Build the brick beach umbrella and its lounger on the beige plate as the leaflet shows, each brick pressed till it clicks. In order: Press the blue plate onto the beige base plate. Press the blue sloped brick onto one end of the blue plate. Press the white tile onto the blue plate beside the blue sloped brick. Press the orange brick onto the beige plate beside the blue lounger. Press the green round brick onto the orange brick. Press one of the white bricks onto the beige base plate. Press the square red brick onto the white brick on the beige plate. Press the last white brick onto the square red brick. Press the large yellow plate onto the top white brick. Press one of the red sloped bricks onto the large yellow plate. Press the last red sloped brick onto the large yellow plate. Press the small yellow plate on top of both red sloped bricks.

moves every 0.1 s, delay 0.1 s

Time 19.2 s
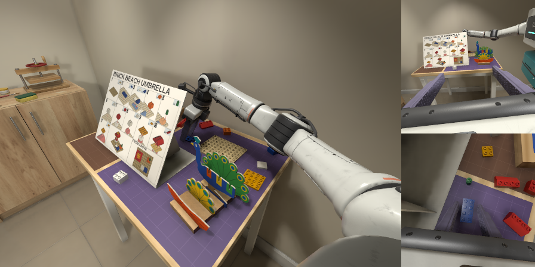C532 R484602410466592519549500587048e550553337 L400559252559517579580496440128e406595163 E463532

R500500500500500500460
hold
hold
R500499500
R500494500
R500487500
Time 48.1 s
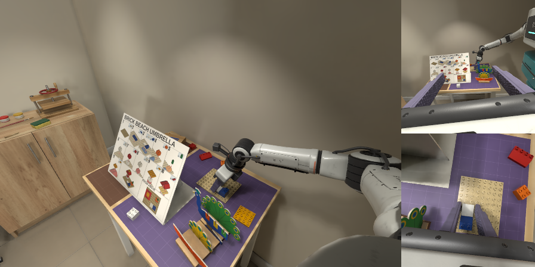C532 R516648382473593525566500575047e592567320 L400559252559517579580496440128e406595163 E463532

R500499500
R500492500
R500484502500501500500
R502476507500506500500
R504472514501511501500
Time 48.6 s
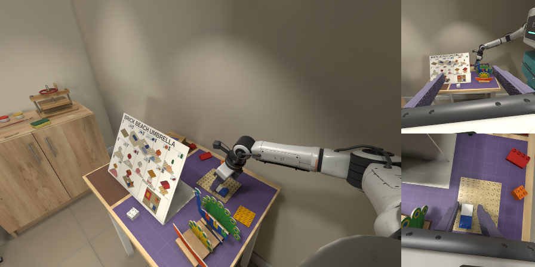C532 R516645382473593525567500574048e593566320 L400559252559517579580496440128e406595163 E463532

R508478526501517502500
R511487535502521502500
R512494539502523501500
R513496541503523501500
R513497541503523501500
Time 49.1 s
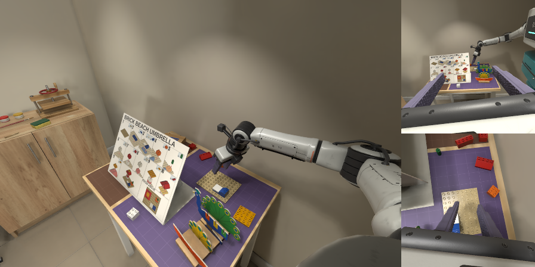C532 R521635397480592535587501549048e589565323 L400559252559517579580496440128e406595163 E463532

R513498541503523500500
R513501540503522500500
R511506535503520500500
R508514524502515500500
R504521514502509499500
